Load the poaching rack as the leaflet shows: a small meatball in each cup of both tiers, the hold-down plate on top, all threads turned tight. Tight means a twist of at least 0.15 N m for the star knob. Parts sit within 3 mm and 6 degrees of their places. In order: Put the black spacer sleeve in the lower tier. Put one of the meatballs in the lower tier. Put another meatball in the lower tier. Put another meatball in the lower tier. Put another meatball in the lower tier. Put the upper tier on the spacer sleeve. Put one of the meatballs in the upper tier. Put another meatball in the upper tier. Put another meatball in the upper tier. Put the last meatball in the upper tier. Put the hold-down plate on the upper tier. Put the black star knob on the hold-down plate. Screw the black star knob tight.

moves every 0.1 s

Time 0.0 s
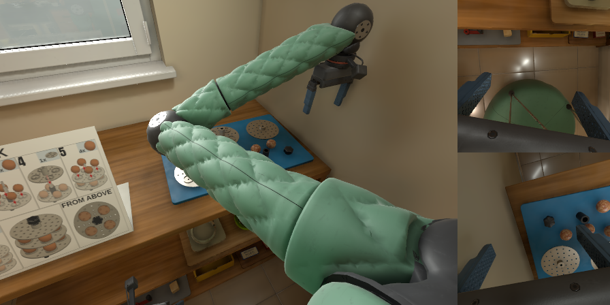C542 R571579384500600500408500461110e464577349 L451686280513593535597482513110e460669140

R500499499 L500499499
R500496499 L500496500
R501490499e500492499 L500490500e499493503
R501481499e500484499 L500482499e500483502
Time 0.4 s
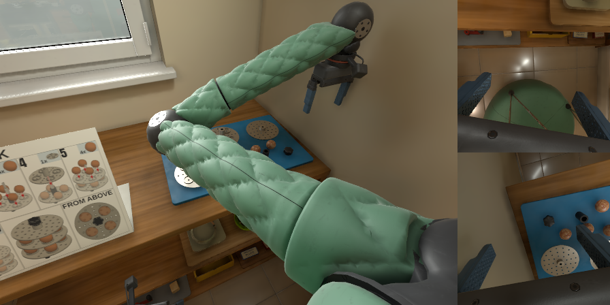C542 R571579384500600500408500461110e464576349 L451686280513593535597482513110e460669140

R501474499e500478499 L500475499e500478503
R500471498e500476500 L501472499e499480505
R500473499e500477500 L501473500e499481505
R500476499e500478500 L500476499e499480504
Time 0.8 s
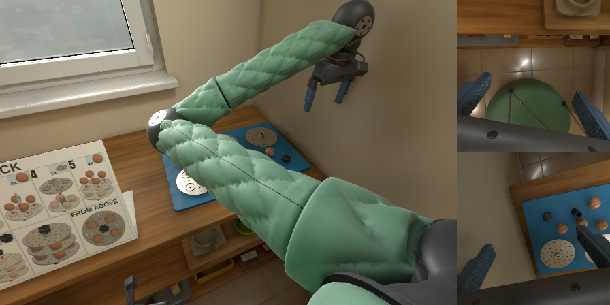C542 R571578384500600500408500461110e464577349 L451685280512593535597482513110e460671140

R501478499e499480499 L500478499e500480503
R501481499e499482498 L500481499e500480502
R501487499e499487498 L500488500e499482501
L500496499e499492501
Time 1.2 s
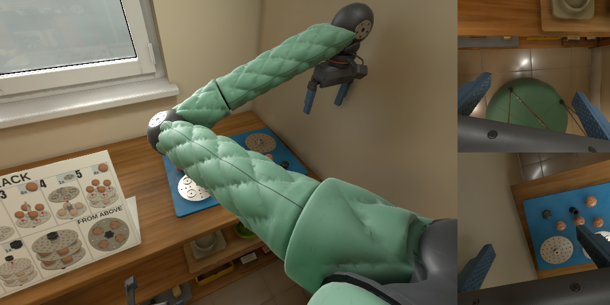C542 R572580384500600500408500461110e464577349 L451687280513593535597482513110e460670140

hold
hold
hold
R500498499
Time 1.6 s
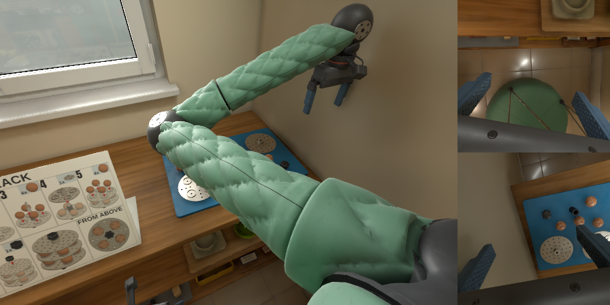C542 R572579384500600500408500461110e464577349 L451686279513593535597482513110e460669140

B499501503
B498504511
B495508522
B492513535
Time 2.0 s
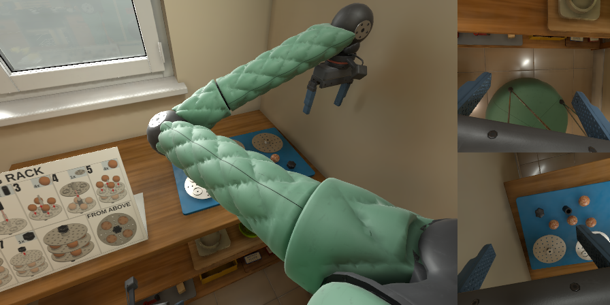C542 R571580384500600500408500461110e465577349 L451686279512593535597482513110e459669140

B489517546
B487521556
L500499499 B485524565
B483526572
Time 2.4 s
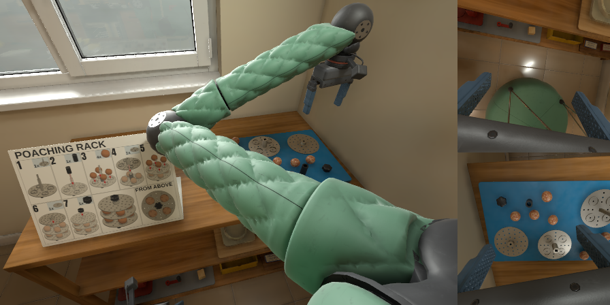C542 R571579384500600500408500461110e468577351 L451686279513593535597482513110e459669141

B482527575
B481529580
B481529580
B481530580
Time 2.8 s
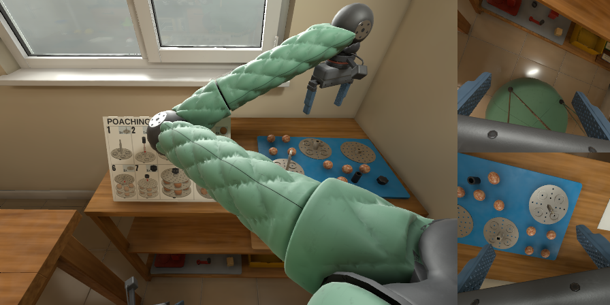C542 R571579384500600500408500461110e469577351 L451686279513593535597482513110e459669142

B482528575
B483526570
B485523563
B487520554
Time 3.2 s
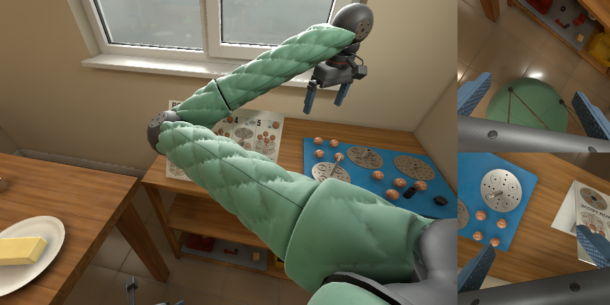C542 R572579384500600500408500461110e465577349 L452686280513593535597481513110e461669140

B489517546
B492512534
B496508521
B498504509
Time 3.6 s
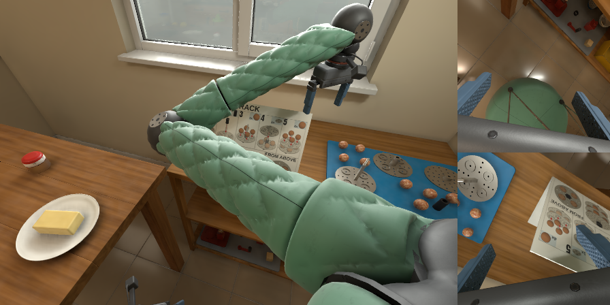C542 R572579384500600500408500461110e465577350 L451687280513593535597482513110e460669141

hold
hold
hold
hold
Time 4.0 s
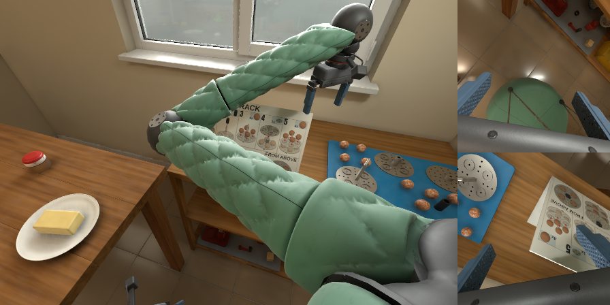C542 R571579384500600500408500461110e464577349 L451686279512593535597482513110e460669140

hold
hold
hold
hold
R502499499
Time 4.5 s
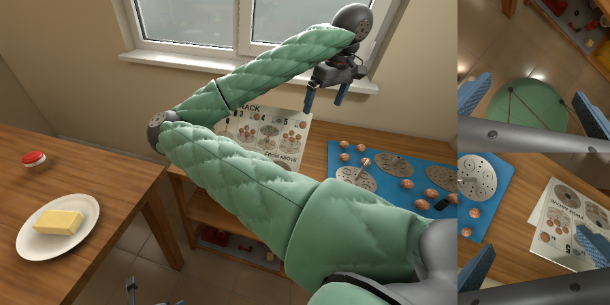C542 R571579384500600500408500461110e464577349 L451686279513593535597482513110e460669140

R506498499
R511497499501501499500e505496505
R517496500501501498500e505493507
R522496500501501498500e510490511
